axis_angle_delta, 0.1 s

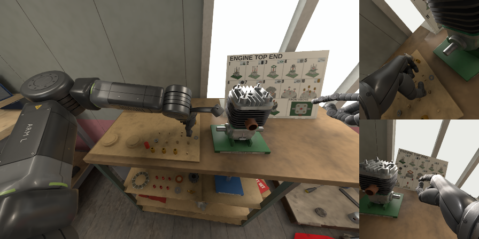R 529 -192 179, 29 49 -82, 92 9 38, 0, tips 33 78 94, 29 110 121, 5 40 64, -10 38 59, -22 37 55. L 501 166 58, 0 0 -100, -99 -17 0, 18, tips 17 -24 107, 17 -70 108, 7 -44 74, -10 -40 66, -21 -39 59. Base. Head 25 30. Camera 168 38 411, 68 37 -64, 41 -91 -8

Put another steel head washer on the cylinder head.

right position: -0.1 0.0 0.0; rotation: -0.66 0.70 0.26 0.1; thumb: 0.0 0.1 0.0; index: 0.0 0.0 0.0; middle: 0.0 0.0 0.0; ring: 0.0 -0.1 0.0; little: 0.0 0.0 0.0
left position: -0.1 0.0 -1.6; gripper: 1.8; thumb: 0.0 0.0 0.0; middle: 0.0 0.0 0.0; ring: 0.0 0.0 0.0; little: 0.0 0.0 0.0
base: 0.0 0.0 0.0
